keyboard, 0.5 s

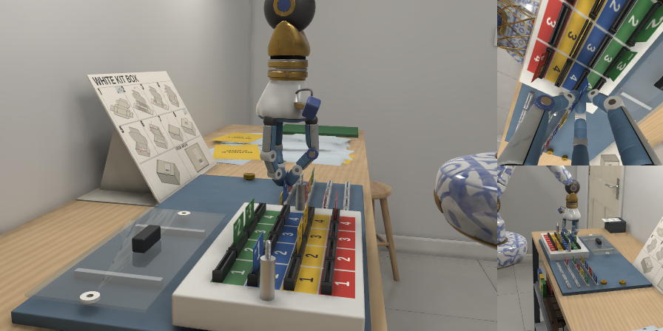R 58 175 726, 0 100 0, -98 0 22, 0, tips 0 -8 146, 6 4 146, -5 4 146. Base. Camera 298, 0 21 98, 100 -2 0

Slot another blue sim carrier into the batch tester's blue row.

> a1 f10 s1
